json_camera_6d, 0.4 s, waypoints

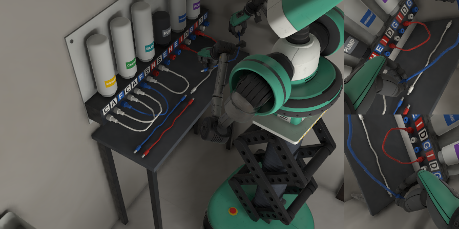R 327 -398 1864, 19 51 84, -98 9 17, 6, tips 14 34 125, 25 54 126, 7 56 125, -10 42 56, -22 41 51. L 162 -213 1695, -7 65 75, 46 69 -56, 6, tips 14 -36 125, 24 -56 126, 6 -59 126, -10 -43 56, -22 -42 51. Base. Camera 1241, -3 -68 -73
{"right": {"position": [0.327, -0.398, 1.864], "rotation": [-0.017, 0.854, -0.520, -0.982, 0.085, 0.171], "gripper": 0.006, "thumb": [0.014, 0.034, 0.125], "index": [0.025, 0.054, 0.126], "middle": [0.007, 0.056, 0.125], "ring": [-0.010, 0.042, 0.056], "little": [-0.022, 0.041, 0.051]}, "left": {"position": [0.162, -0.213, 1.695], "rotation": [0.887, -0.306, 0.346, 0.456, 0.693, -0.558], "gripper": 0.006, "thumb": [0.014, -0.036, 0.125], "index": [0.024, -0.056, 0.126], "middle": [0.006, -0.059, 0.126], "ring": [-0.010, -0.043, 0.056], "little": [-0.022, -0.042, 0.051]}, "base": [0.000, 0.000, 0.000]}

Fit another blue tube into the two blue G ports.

{"right": {"position": [0.286, -0.429, 1.870], "rotation": [0.402, 0.787, -0.468, -0.884, 0.467, 0.026], "gripper": 0.000, "thumb": [0.017, 0.059, 0.115], "index": [0.021, 0.042, 0.121], "middle": [0.006, 0.046, 0.121], "ring": [-0.011, 0.042, 0.056], "little": [-0.021, 0.041, 0.052]}, "left": {"position": [0.148, -0.275, 1.730], "rotation": [0.998, -0.017, 0.068, 0.053, 0.812, -0.581], "gripper": 0.000, "thumb": [0.017, -0.059, 0.116], "index": [0.022, -0.045, 0.121], "middle": [0.005, -0.047, 0.120], "ring": [-0.011, -0.043, 0.056], "little": [-0.022, -0.042, 0.051]}, "base": [0.000, 0.000, 0.000]}
